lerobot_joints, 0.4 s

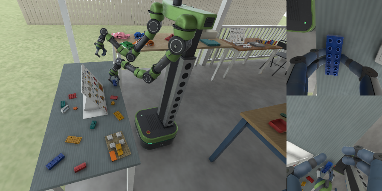R joints 32 26 102 41 -109 128, 551 -438 222, 0 0 -100, -76 -65 0, 30, tips 0 -24 130, 12 23 131, -12 23 130. L joints -54 24 73 -33 -73 -123, 462 -215 36, 0 0 -100, 100 -1 0, 25, tips 0 19 144, 12 -23 146, -12 -23 146. Torso joints 577. Base. Camera 604 980 879, -28 -71 -65, -95 31 8
{"right_j1.pos": 32.3, "right_j2.pos": 26.3, "right_j3.pos": 102.4, "right_j4.pos": 40.6, "right_j5.pos": -109.1, "right_j6.pos": 128.0, "right_grip.pos": 24, "right_thumb_x.pos": 0.0, "right_thumb_y.pos": -24.2, "right_thumb_z.pos": 129.9, "right_index_x.pos": 11.5, "right_index_y.pos": 23.0, "right_index_z.pos": 130.7, "right_middle_x.pos": -11.5, "right_middle_y.pos": 22.8, "right_middle_z.pos": 130.4, "left_j1.pos": -54.5, "left_j2.pos": 24.3, "left_j3.pos": 73.0, "left_j4.pos": -32.7, "left_j5.pos": -73.5, "left_j6.pos": -123.4, "left_grip.pos": 20, "left_thumb_x.pos": 0.0, "left_thumb_y.pos": 18.9, "left_thumb_z.pos": 144.0, "left_index_x.pos": 11.5, "left_index_y.pos": -23.1, "left_index_z.pos": 146.4, "left_middle_x.pos": -11.5, "left_middle_y.pos": -23.0, "left_middle_z.pos": 146.5, "t1.pos": 577.3, "forward.pos": 0.0, "left.pos": 0.0, "turn_left.pos": 0.0}

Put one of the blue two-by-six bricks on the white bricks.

{"right_j1.pos": 32.3, "right_j2.pos": 26.3, "right_j3.pos": 102.4, "right_j4.pos": 40.5, "right_j5.pos": -109.1, "right_j6.pos": 128.0, "right_grip.pos": 24, "right_thumb_x.pos": 0.0, "right_thumb_y.pos": -24.3, "right_thumb_z.pos": 129.8, "right_index_x.pos": 11.5, "right_index_y.pos": 22.7, "right_index_z.pos": 130.6, "right_middle_x.pos": -11.5, "right_middle_y.pos": 23.1, "right_middle_z.pos": 130.5, "left_j1.pos": -54.6, "left_j2.pos": 25.7, "left_j3.pos": 74.4, "left_j4.pos": -40.6, "left_j5.pos": -100.9, "left_j6.pos": -92.2, "left_grip.pos": 8, "left_thumb_x.pos": 0.0, "left_thumb_y.pos": -10.4, "left_thumb_z.pos": 128.6, "left_index_x.pos": 11.5, "left_index_y.pos": 2.7, "left_index_z.pos": 135.6, "left_middle_x.pos": -11.5, "left_middle_y.pos": 5.0, "left_middle_z.pos": 135.5, "t1.pos": 577.3, "forward.pos": 0.0, "left.pos": 0.1, "turn_left.pos": 0.0}
